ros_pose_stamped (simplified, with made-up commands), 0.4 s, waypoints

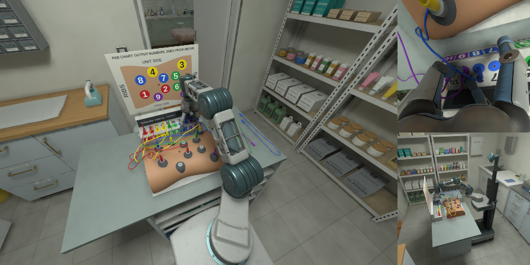R 695 -95 974, 9 -9 -99, 85 53 3, 14, tips 0 -15 156, 99 0 155, 0 17 157, -100 0 155. Base. Camera 15 132 1567, 65 -27 -71, -38 -93 0
pose: {position: {x: 0.6946, y: -0.0946, z: 0.9741}, orientation: {x: 0.483, y: 0.873, z: -0.017, w: 0.062}}
gripper: {position: 0.0140}
thumb: {thumb_x: 0.0000, thumb_y: -0.0155, thumb_z: 0.1562}
index: {index_x: 0.0994, index_y: 0.0000, index_z: 0.1546}
middle: {middle_x: 0.0000, middle_y: 0.0175, middle_z: 0.1573}
ring: {ring_x: -0.1004, ring_y: 0.0000, ring_z: 0.1549}
base: {forward: 0.0000, left: 0.0000, turn_left: 0.000}

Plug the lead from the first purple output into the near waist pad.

pose: {position: {x: 0.6942, y: -0.0949, z: 0.9894}, orientation: {x: 0.484, y: 0.874, z: -0.016, w: 0.053}}
gripper: {position: 0.0193}
thumb: {thumb_x: 0.0000, thumb_y: -0.0191, thumb_z: 0.1568}
index: {index_x: 0.1206, index_y: 0.0000, index_z: 0.1408}
middle: {middle_x: 0.0000, middle_y: 0.0200, middle_z: 0.1569}
ring: {ring_x: -0.1230, ring_y: 0.0000, ring_z: 0.1389}
